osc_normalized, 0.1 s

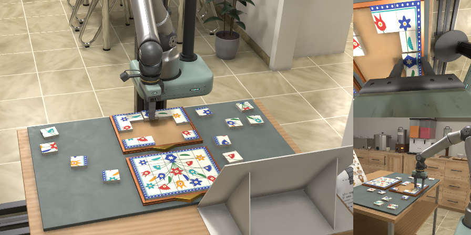R 478 -173 43, 0 0 -100, -100 0 0, 48. Base. Camera 2057 -615 1069, -80 27 -54, 30 95 5

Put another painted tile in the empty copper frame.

[-0.003, 0.003, -0.014, 0.000, 0.000, 0.000, 0.31, 0.000, 0.000, 0.000]
